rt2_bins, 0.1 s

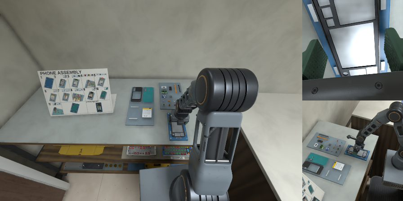R 428 -49 41, 17 -2 -98, -11 -99 0, 85. Base. Head -6 47. Camera 19 158 691, 68 -7 -73, -11 -99 0

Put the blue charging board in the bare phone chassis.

0 130 128 131 128 128 128 25 128 128 128 128 128
